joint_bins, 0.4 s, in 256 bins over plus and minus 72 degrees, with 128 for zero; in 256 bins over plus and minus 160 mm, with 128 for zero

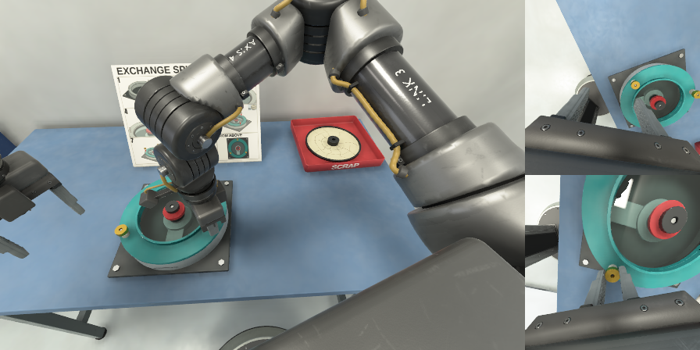R joints 112 2 -107 117 -65 13 106, 399 -19 83, 0 0 -100, 99 14 0, 24. L joints 139 30 -126 127 -59 29 -142, 425 226 197, 0 0 -100, 60 -80 0, 80. Torso joints 654. Base. Camera 123 -30 528, 62 -26 -74, -39 -92 0

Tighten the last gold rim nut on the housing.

125 129 132 128 122 127 200 78 128 128 128 128 128 128 128 185 127 128 128 128
